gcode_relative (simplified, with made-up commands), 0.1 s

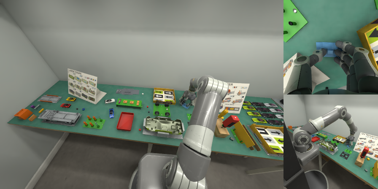R 693 -250 26, 0 0 -100, 65 76 0, 25, tips 0 -26 176, 30 23 178, 0 23 178, -30 23 178. Base. Camera 21 163 810, 70 5 -71, 8 -100 0

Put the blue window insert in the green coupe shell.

G91 G1 X0.0 Y0.0 Z0.0 A0.0 B0.0 C0.0 S14.8
M100 (index) 0.0 -1.8 0.1
M100 (middle) 0.0 -1.8 0.1
M100 (ring) 0.0 -1.8 0.1
